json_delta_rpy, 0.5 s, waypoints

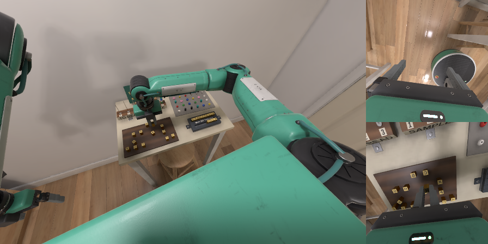R 513 -42 73, 0 -1 -100, -10 -99 1, 13. L 344 421 32, 0 0 -100, 0 -100 0, 110. Base. Head -24 53. Camera 123 -30 561, 54 -25 -80, -41 -91 0

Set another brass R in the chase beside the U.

{"right": {"position": {"x": -41.0, "y": -128.6, "z": 2.8}, "rotation": {"roll": 0.0, "pitch": 0.1, "yaw": 0.5}, "grip": 0.00}, "left": {"position": {"x": -0.3, "y": -0.8, "z": 0.6}, "rotation": {"roll": 0.1, "pitch": -0.1, "yaw": 0.0}}, "base": {"forward": 0.1, "left": 0.0, "turn_left": 0.0}}
